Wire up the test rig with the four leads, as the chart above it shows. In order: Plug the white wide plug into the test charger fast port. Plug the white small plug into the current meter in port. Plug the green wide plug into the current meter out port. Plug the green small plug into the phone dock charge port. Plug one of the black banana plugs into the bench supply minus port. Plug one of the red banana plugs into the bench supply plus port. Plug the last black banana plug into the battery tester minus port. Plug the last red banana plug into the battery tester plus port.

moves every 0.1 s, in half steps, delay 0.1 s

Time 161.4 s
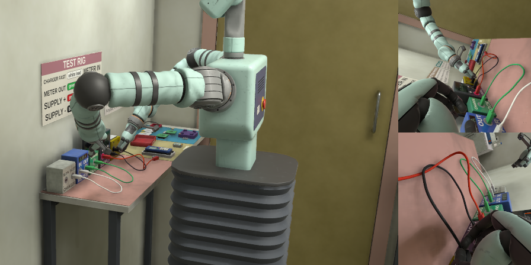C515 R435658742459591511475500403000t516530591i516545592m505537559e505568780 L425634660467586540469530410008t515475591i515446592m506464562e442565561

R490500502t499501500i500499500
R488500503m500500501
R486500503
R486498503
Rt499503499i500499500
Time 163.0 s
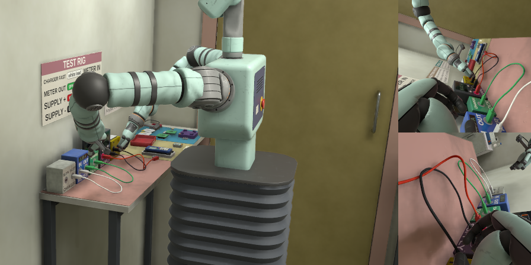C515 R437654741459591511474500403007t514525590i515554592m505536562e507561781 L424634660467586539469530410008t515475591i515446592m506464562e442565561

R525458500500520500500
R523480502498530500500
R522492505500534500500
R522496505500536500500
R522498505500536500500
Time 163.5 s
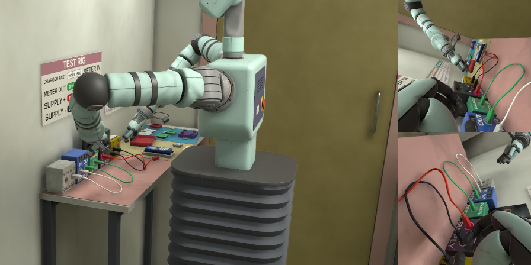C515 R443647742462590520452500412006t514526590i515554592m505536563e509551781 L424634660467586540469530410008t515475591i515446592m506464562e442565561

R522498505500536500500
R522496505500536500500
R522496507500534500500
R522496507502534500500e510508506
R522498507502536500500e513516509
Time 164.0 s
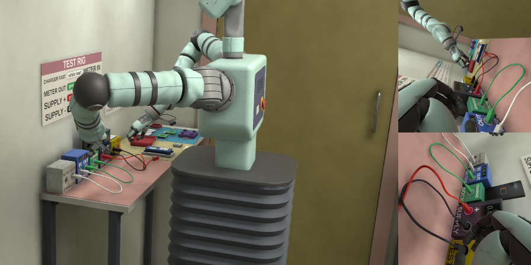C515 R449647744471591531425499433006t514526590i515554592m505536563e510550781 L424634660467586540469530410008t515475591i515446592m506464562e442565561

R522498505500536500500e513522509
R520496505500534500500e513522509
R520496507500534500500e508520506
R522496507500536500500e500520502
R522500505500536500500e492516500
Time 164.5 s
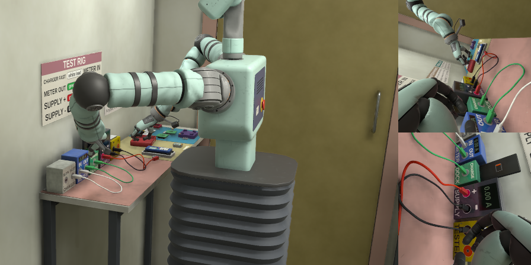C515 R455646746484591539407500462006t514526590i515554592m505536563e513555783 L424634660467586540469530410008t515475591i515446592m506464562e442565561

R520502505500534500500
R520502505502534500500
R522504505502536500500
R520506505500536502500
R520508505500536502500
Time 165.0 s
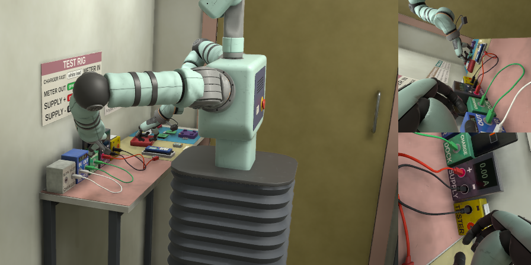C515 R461648748498591542400500495006t514526590i515554592m505536563e510560782 L424634660467586540469530410008t515475591i515446592m506464562e442565561

R522510505500534500500
R522510505500534500500e477520489
R520510505502534500500
R518510506502530500500
R516508504500522500500
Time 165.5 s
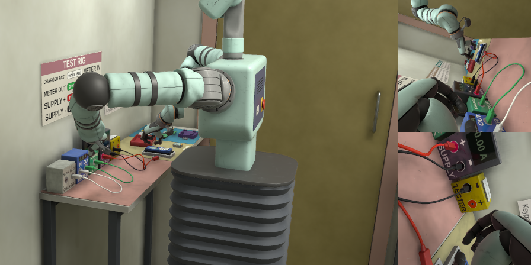C515 R466652750512591541404500527006t514526590i515554592m505536563e505566780 L424634660467586540469530410008t515475591i515446592m506464562e442565561

R511504503500516500500
R506500500
hold
hold
R502512500500504500500t500495500i499504500
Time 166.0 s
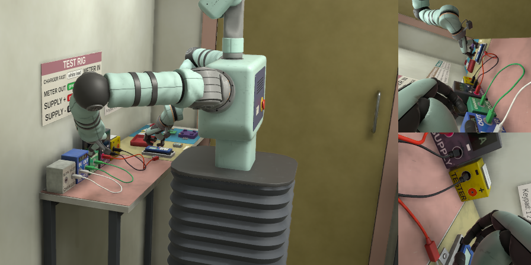C515 R468653750516591539407500537006t514526590i515554592m505536563e504567780 L424634660467586540469530410008t515475591i515446592m506464562e442565561

R502528500500508500500
R500534500500508500500
R500536500500508500500
R502534500e485524489
R504528499500502500500e487518491
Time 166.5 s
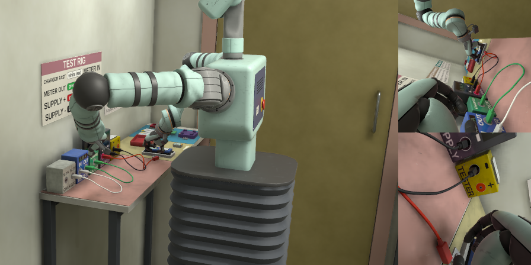C515 R468661751518590538410500543013t514521590i514558592m505536563e501574778 L424634660467586539469530410008t515475591i515446592m506464562e442565561

R504522499
R502518500
R502512500
R500508500
hold
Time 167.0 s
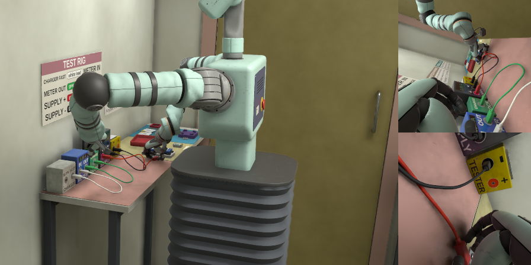C515 R468667751519590538410500543013t514521590i514558592m505536563e499577777 L424634660467586540469530410008t515475591i515446592m506464562e442565561

hold
Rt500502500i500498500
Rt500505500i500495500
hold
hold
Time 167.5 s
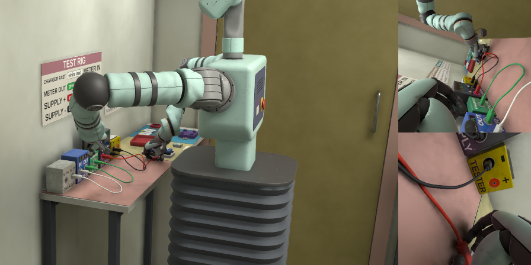C515 R468667751518590538410500543008t514525590i515554591m505536563e499578777 L424634660467586540469530410008t515475591i515446592m506464562e442565561

R504498499i500496500 L502496500
Rt500501500i500496500
Rt500502500i500496500
Rt500502500i500496500
Rt500503500i500496501
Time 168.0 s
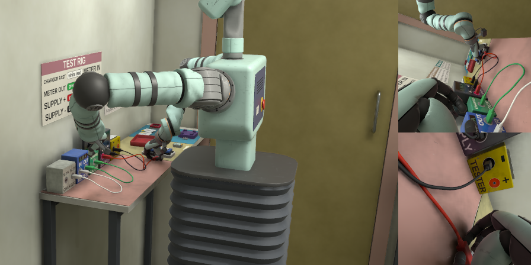C515 R468667751518590538410500543003t514527590i515550591m505536563e499578777 L424634660467586540469530410008t515475591i515446592m506464562e442565561

Rt500501499i500498499
Rt501507496i501493496m500500498
Rt502513492i503488492m500500497
hold
Rt501510496i502491496m500500497
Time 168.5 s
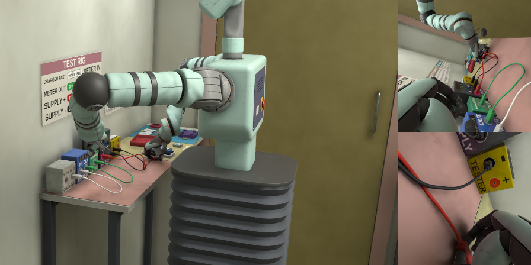C515 R468668751519590538410500543002t515528590i515549591m505536560e500578777 L424634660467586540469530410008t515475591i515446592m506464562e442565561

Rt501507497i501493497m500500497
hold
Rt501509496i501492496m500500497
Rt501507497i501493497
Rm500500497
Rt501508496
Rt501510495i502491495m500500498
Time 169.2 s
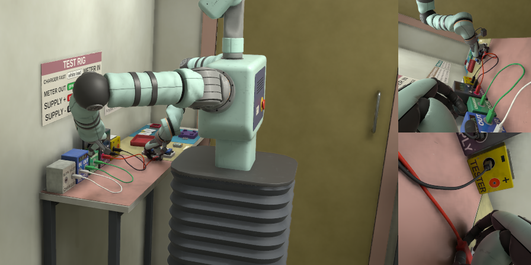C515 R468667751519590538410500543002t515528590i515549591m505537555e500577777 L424634660467586540469530410008t515475591i515446592m506464562e442565561

Rt501511494i502489494m500501498
R502496500t501507497i501493497
R502482500t501509496i501492496
R502464500t501507497i501493497
R502442500
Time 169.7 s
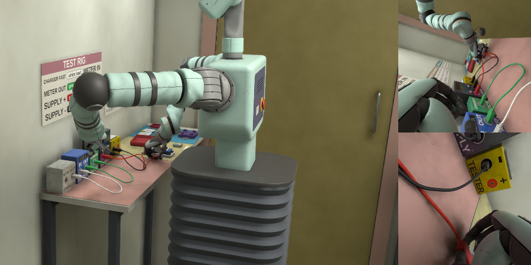C515 R468664751519591538410500543003t515528590i515549591m505538553e501575778 L424634660467586540469530410008t515475591i515446592m506464562e442565561

R500428498500496500500e514446513
R495440497500482500500t501508496i502493496
R491460498502470501500t501510495i502491495
R487480499502466501500t501512494i502490494
R487492499500464500500t502513493i502488493
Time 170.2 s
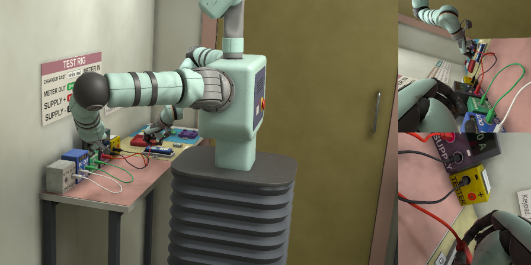C515 R466651750510590542403500525002t514528590i516549591m505538553e506565781 L424634660467586540469530410008t515475591i515446592m506464562e442565561

R489496499500462500500t502515492i502487492
R489498499500462500500t502511494i502490494
R487498499500462500500t501507496i501493496e518482506
R490498501500464500500e516480504
R489498499500464500500e513482503
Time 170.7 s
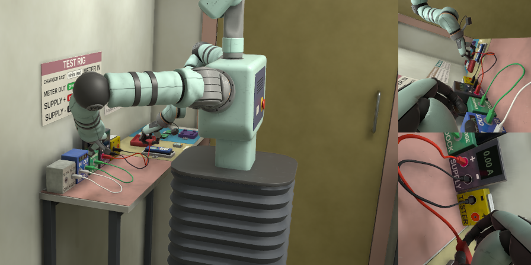C515 R462651751496590543401500489003t515528590i515548591m505538553e512560783 L424634660467586540469530410008t515475591i515446592m506464562e442564561

R487496499500464500500
R487496499500464502500
R490498501499464502500
R490498501498462500500
R490496501500462500500e520492505
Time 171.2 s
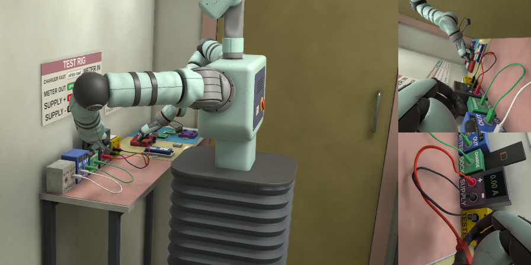C515 R457651751480590539410499456003t515527590i515548591m505538553e517557784 L424634660467586540469530410008t515475591i515446592m506464562e442565561

R487496499500464500500e516496504
R487498499500464500500
R487498499500464500500
R488496501500464500500
R488496501500462500500
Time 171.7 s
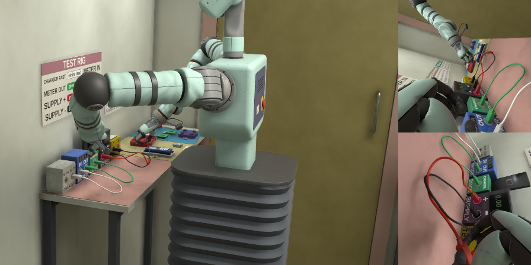C515 R453651751468590530431500428003t515527590i515548591m505538553e520556785 L424634660467586540469530410008t515475591i515446592m506464562e442565561

R489498499498462500500
R487498499498464500500t501508496
R488496501500464500500
R487496499500464502500t500507497
R485498500499466502500t501509496i502492496
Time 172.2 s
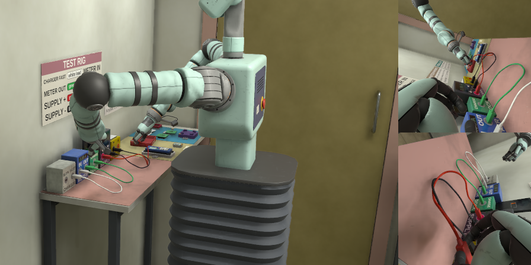C515 R449651750459590517460500408003t515527590i515548591m505538553e521559786 L424634660467586539469530410008t515475591i515446592m506464562e442564561

R480510503498472500500t501511495i502490495
R474522504500478500500t501512494i502489494
R474528504500488500500t501514493i502488492
R480524503t501513493
R490512501t501511494i500490493
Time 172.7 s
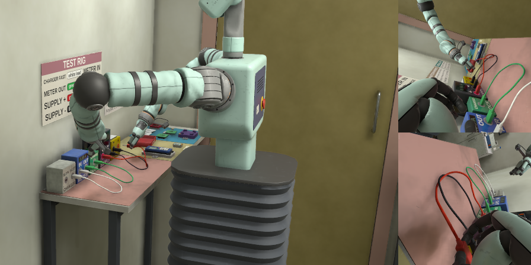C515 R443658752457590509476499403002t514528590i516548592m505538553e517568785 L424634660467586539469529410008t515475591i515446592m506464562e442564561

R498502499t501507497i500493496
Rt502507497
hold
hold
hold
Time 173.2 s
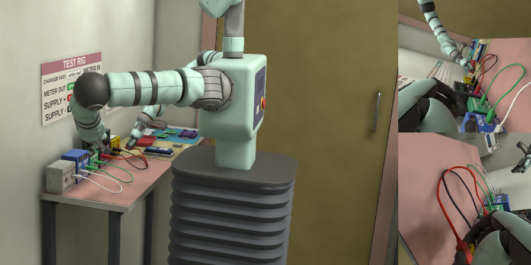C515 R442658752457590510476499403003t515527591i515548591m505538553e516569785 L424634660467586539469530410008t515475591i515446592m506464562e442564561

R498496500500500498500
R496496501499498496500e496508499
R494496501497498495500e496510499
R494498501497498495500e489506497
R494496501497498497500
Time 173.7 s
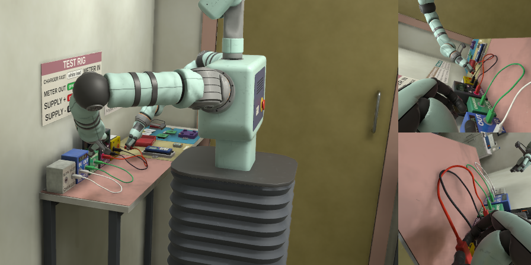C515 R441658752460591507477498403003t515527591i515548591m505538553e515570784 L424634660467586539469529410008t515475591i515446592m506464562e442565561

R496496501497500497500
R496496501
R496496499
R496498499
R496498499
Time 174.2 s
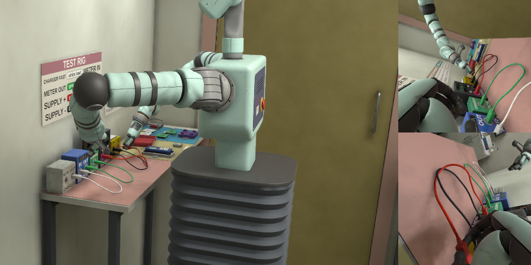C515 R439658753461592506477497403003t515527591i515548591m505538553e513571784 L424634660467586539469530410008t515475591i515446592m506464562e442565561

R498496500
R498496500
R496496501
R496496499
R498498499
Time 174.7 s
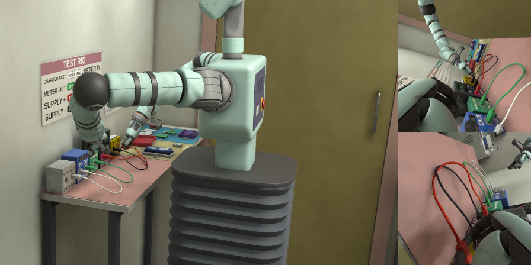C515 R438658753461592506477497403003t515527591i515548591m505538553e513571783 L424634660467586540469530410008t515475591i515446592m506464562e442565561

R496498501
R494496501
R490496502
R488498503t500509495i502492495
R490498501t500511494i502490494
